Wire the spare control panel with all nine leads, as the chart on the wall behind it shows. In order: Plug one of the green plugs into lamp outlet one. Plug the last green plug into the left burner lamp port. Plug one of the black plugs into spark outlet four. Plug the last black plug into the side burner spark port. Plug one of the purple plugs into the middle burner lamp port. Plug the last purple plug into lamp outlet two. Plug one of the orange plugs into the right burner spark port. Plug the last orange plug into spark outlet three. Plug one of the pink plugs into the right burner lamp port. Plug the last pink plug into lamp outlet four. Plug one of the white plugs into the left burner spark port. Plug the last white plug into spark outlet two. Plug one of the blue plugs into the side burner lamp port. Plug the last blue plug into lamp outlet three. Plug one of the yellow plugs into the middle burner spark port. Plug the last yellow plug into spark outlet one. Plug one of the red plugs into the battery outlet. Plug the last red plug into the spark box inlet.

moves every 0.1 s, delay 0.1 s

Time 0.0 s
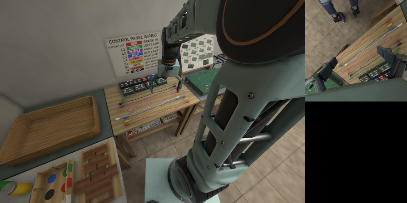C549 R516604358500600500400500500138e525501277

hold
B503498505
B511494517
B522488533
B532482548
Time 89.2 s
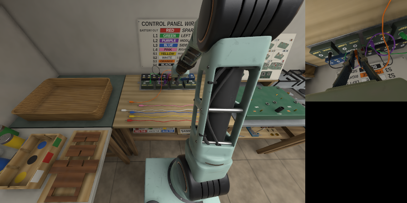C549 R540620407501582557400500502012e528508299

hold
hold
hold
R499503500501500500500
R499507500
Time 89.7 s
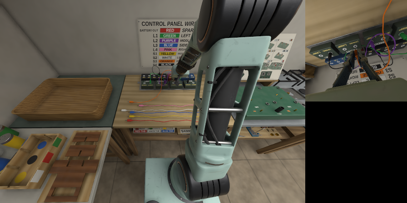C549 R540620408501582557400500502012e528509299

R500508499501500500500
R500507500
R500505500
R500505500
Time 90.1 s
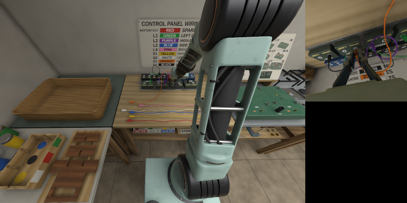C549 R540623408501581559400500502012e530509300

R500504499
hold
hold
R500504500
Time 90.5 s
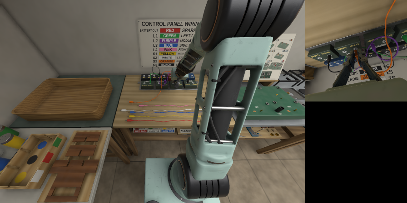C549 R540624408501581559400500502012e530509300

R500506500
R500506500
R500505499
R500503499
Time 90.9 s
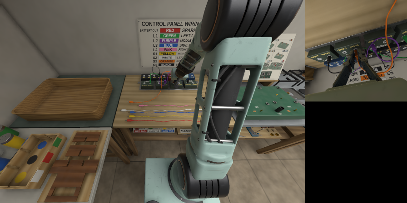C549 R540624408501581559400500502012e531510301

R500501499
hold
hold
R500501499499500500510
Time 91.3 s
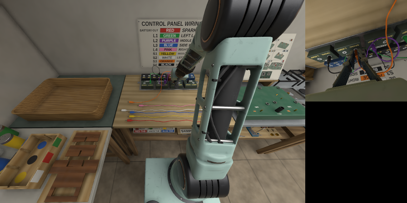C549 R540624408501581559400500502012e530510301

R500501499499500500505
hold
R500499501
hold
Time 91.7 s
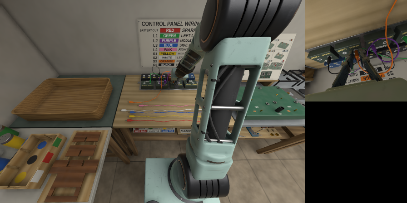C549 R540625407501581558400500502017e530510301

R500499502
R501499504499500500500
hold
hold
